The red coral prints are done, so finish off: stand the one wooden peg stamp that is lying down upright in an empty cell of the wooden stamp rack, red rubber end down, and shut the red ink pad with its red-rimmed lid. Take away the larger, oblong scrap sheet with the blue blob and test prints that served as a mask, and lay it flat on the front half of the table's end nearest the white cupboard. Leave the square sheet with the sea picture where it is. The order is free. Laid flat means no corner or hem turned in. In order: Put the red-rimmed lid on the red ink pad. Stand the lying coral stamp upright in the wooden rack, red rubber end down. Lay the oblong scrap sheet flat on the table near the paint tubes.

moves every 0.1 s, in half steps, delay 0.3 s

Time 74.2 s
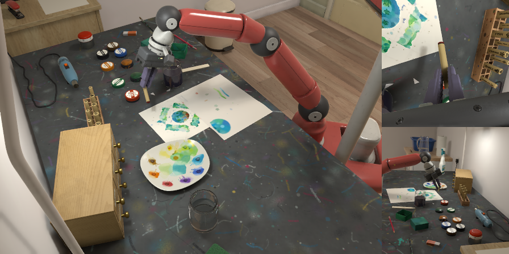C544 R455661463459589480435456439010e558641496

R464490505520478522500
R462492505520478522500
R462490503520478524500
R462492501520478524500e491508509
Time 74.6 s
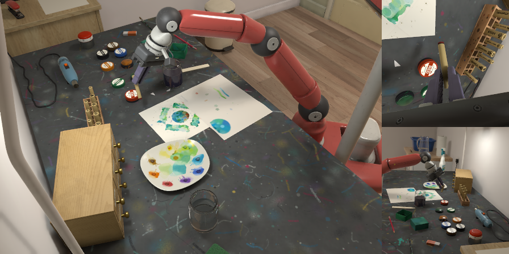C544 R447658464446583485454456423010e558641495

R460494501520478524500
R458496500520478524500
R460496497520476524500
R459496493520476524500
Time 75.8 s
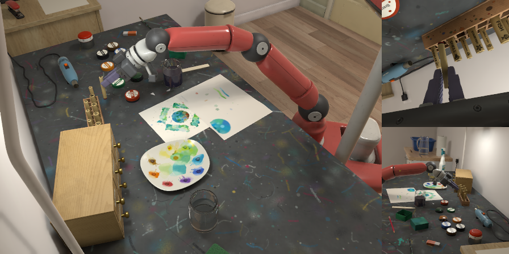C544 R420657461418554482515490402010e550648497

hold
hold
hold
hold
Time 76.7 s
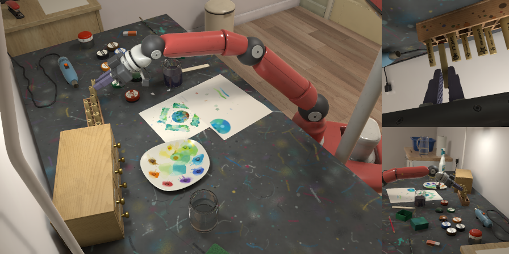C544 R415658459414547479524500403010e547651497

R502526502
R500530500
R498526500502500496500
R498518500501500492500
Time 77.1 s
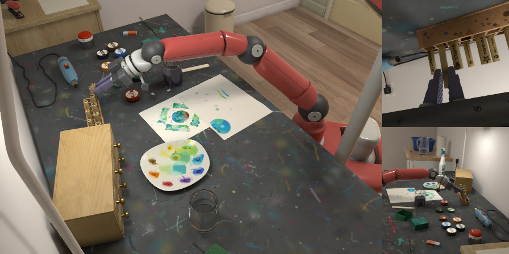C544 R414663459414546478525500403010e547650499

R498508500503502490500
R500502500503502490500
R502500500501500492500
hold
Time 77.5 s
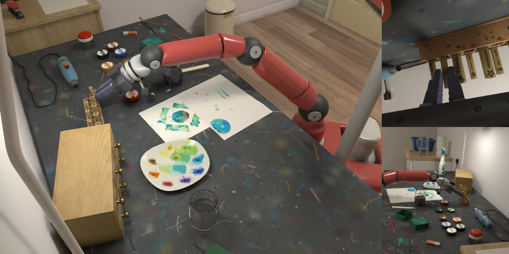C544 R413668459416549478525500403010e546652499

hold
hold
R502498500500500500510
R502498500500500500506
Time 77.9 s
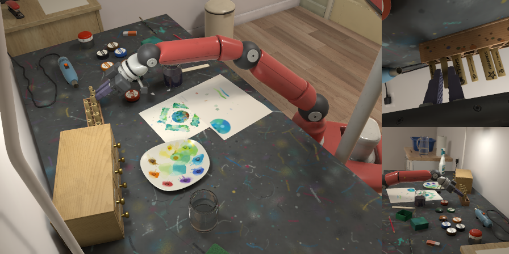C544 R413668459418553479525500403010e543654497

hold
hold
hold
hold
hold
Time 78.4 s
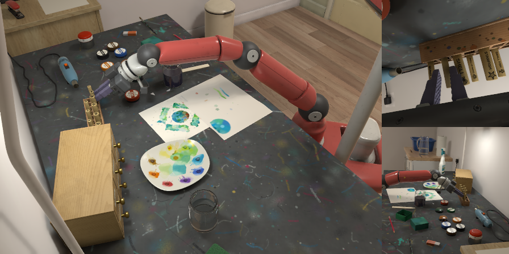C544 R413668458418553479525500403016e543655496

R524488504504496496500
R547480508505492490500
R573474512507490485500
R589480512509490483500
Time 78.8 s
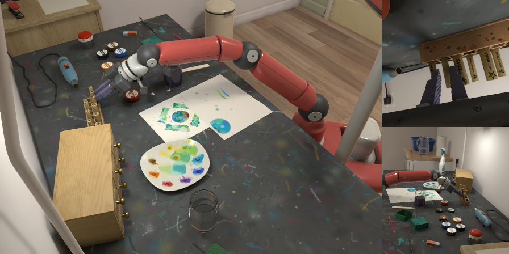C544 R413668458418553479525500403016e543654496

R605482511510490481500
R613486510508488481540e571448534
R615494510509488483540
R615500510507490483540
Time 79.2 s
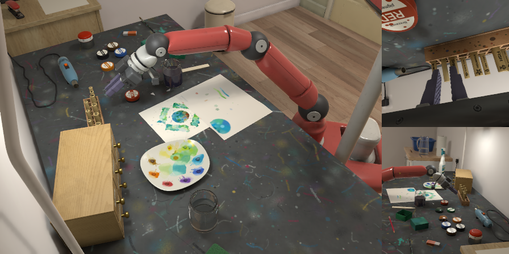C544 R426665460425562477531502405016e552646501

R617502506507490483540
R617506508507490483500
R617508508507492485500
R617510508507492485500
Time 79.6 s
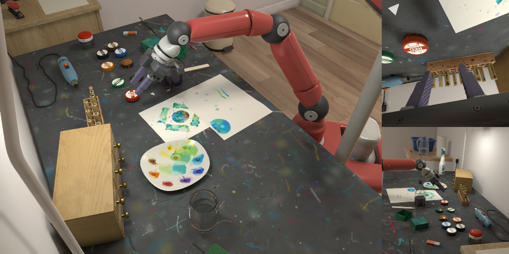C544 R450663462434571476538504408054e569634507

R617510506507490485500
R615514506507490483500
R615520506509490483500
R615524506508490481500
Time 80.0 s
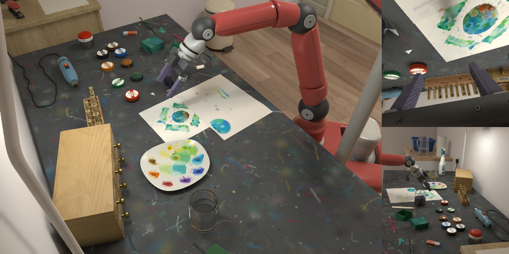C544 R474665463444579476544504411079e590625505

R613526504508488481500e578508381
R609528505508486481500e565514412
R597534506508486479500e548512446
R581538505508488479500e533506481
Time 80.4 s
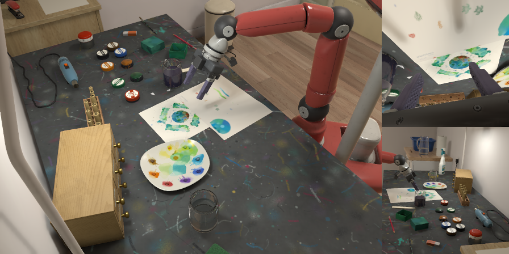C544 R498670464455586477551504414079e611622484

R555538505508490481500e515500507
R534534503507492485500e503498516
R514526503
R506518501502498496500
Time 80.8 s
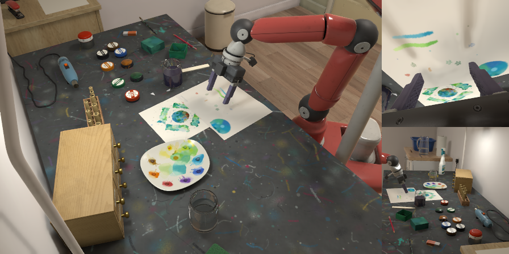C544 R518677465469593479559502419079e622624471

R502508500
hold
hold
hold
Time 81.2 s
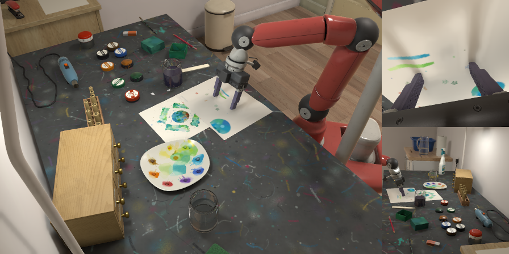C544 R522683466477595482562500422079e623624473

Re502496522
Re501492536
Re499492538
Re499494532
Re499496530
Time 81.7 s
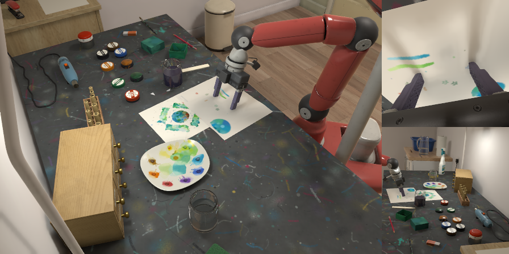C544 R522683465477596482562500422079e623623475

Re498496528
Re498498526
Re498498524
Re498498522
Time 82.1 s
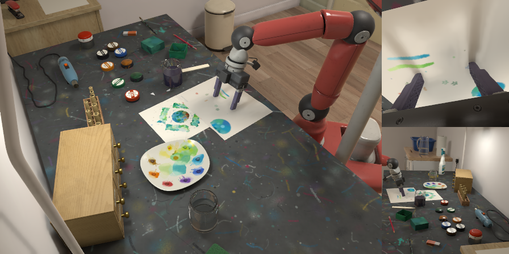C544 R522683465477596482562500422079e622622482

Re498498522
hold
Re498498520
hold
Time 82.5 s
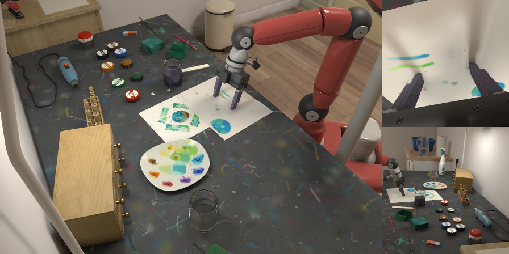C544 R522683465477596482562500422079e622622487

Re496498520
hold
Re496500520
R504504496
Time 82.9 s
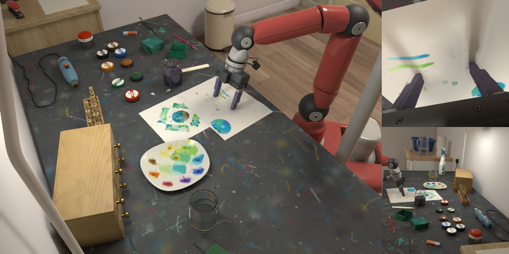C544 R522683465477596482562500422079e621621490

R510504479e501500514
R519504458500502500500
R525502440
R532502427500502500500
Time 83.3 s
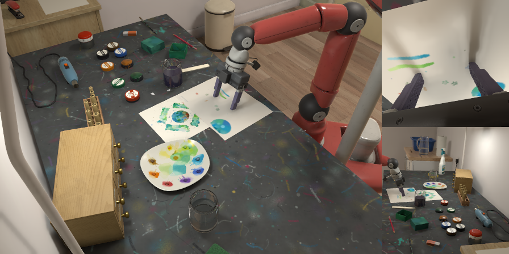C544 R522683465477596482562500422079e621621494

R539502412
R544502404498504502500
R544502400
R546502400498504500500
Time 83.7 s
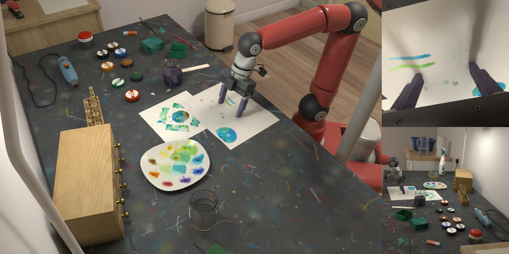C544 R527683454477596482561500421079e622621495

R546502400
R546502400498502502500
R545502398498502504500
R543502398498504502500
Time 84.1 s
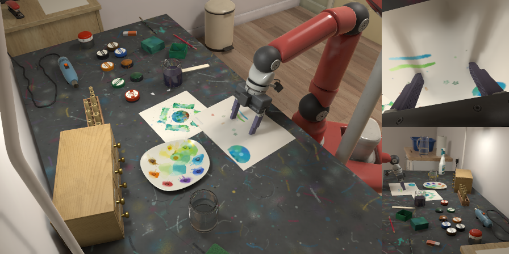C544 R536683434476595482559500420079e622621493

R543502398498504502500
R544502400496502502500
R546502400496502504500
R546502400496504504500
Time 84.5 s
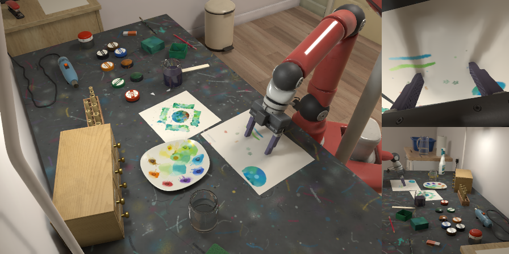C544 R545683413474595482558500418079e617621490

R545502398
R544502400496502504500
R544502400496502504500
R544502406496504504500
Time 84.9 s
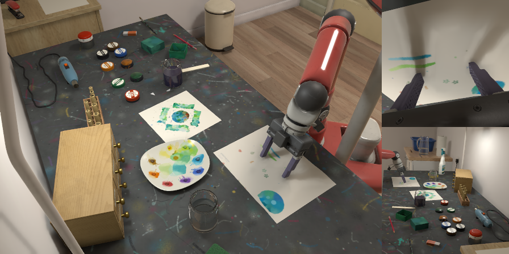C544 R554683392471594481556500417079e607622483

R539502414
R532502429498502504500
R523502444
R517502462498502502500
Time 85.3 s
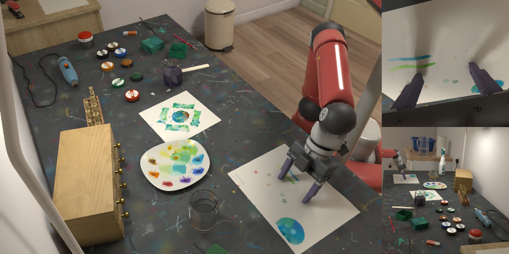C544 R564683372468593480554500416079e597626470

R506504481
hold
hold
R500484504
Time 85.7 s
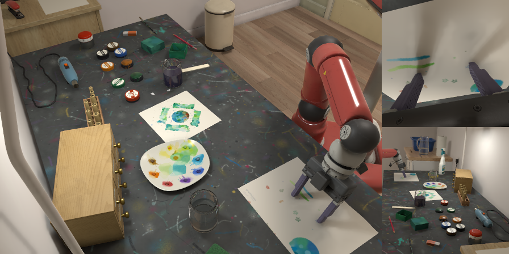C544 R569683359466592479553500415079e594630459

R503466510
R506444524
R511434533
R514430543
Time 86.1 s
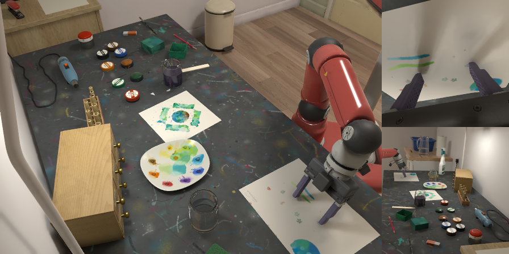C544 R569681359466592479553500415079e594630459

R514434547
R514446543
R511460533
R506478520
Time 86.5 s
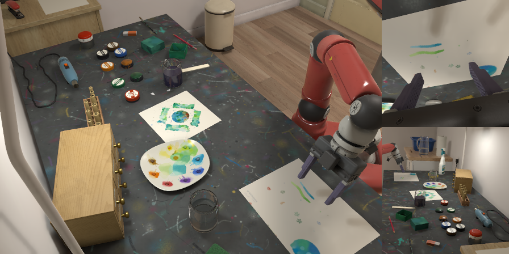C544 R572668366466592479553500415079e597628464

hold
hold
hold
hold
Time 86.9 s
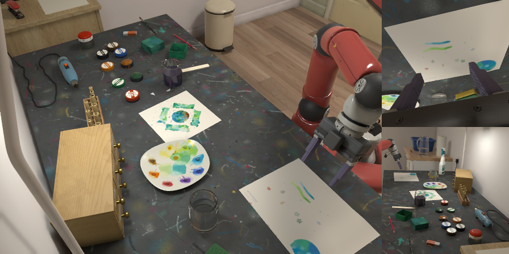C544 R573661372466592479553500415079e601625469

hold
R498500502
hold
hold
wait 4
